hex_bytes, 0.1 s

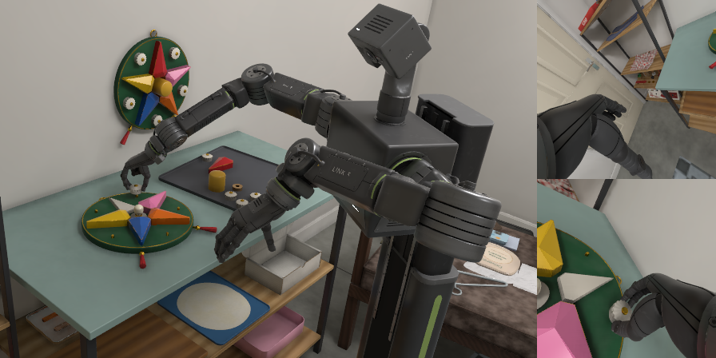R -306 779 1460, 0 100 0, -99 0 15, 30, tips 13 18 104, 19 61 105, 4 60 105, -8 36 47, -18 35 42. L 18 573 870, 0 100 0, 95 0 30, 81, tips 13 10 103, 18 -89 104, 3 -90 105, -11 -90 102, -24 -88 86. Base. Camera 831, 5 44 90, 99 -10 0

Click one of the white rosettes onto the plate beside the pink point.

8077F8833800800800D05800800800800800800800800800800800800800800800800800800800800800000800800800800800800800800800800800800800800800800800800
